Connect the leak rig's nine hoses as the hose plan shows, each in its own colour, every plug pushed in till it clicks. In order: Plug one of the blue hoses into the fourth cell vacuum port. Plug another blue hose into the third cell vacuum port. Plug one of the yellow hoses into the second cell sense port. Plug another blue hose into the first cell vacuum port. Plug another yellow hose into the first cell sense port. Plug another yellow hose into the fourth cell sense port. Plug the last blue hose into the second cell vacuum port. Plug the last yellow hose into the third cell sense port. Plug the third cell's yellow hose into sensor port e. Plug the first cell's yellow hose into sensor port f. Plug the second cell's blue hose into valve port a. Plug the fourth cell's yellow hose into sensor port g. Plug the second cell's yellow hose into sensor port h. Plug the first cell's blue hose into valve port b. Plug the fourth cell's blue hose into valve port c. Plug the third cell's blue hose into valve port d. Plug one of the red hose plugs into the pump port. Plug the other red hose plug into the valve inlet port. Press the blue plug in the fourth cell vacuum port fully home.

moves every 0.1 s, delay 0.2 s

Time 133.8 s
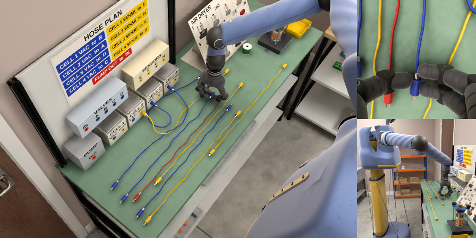C556 R539824499500600500413500549007t500483658i515511660m485515659e635688507

R454487461500480499500e448494498
R453494459500477499500e446502495
R452496460500475500500e444501492
R453498460500474500500e445501490
R453498459500473500500e443501487
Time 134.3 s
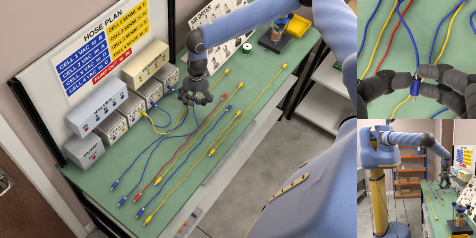C556 R517811480500600501401500515007t500483658i515510660m485515659e612683507

R453499458500473500500e445500485
R452498459500473500500e445500482
R453499460500473500500e448502480
R454499460500475500500e448501477
R454499460500476500500e447499474
